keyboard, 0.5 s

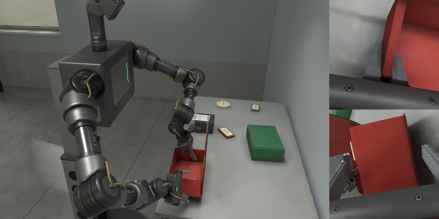R 82 848 927, 62 48 62, -10 83 -55, 108. L 142 904 1205, 46 88 -9, -19 0 -98, 9. Base. Camera 935, -1 46 89, 100 2 0

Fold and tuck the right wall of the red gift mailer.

R> d10 r13 w29 k4 j1 x3 L> x9
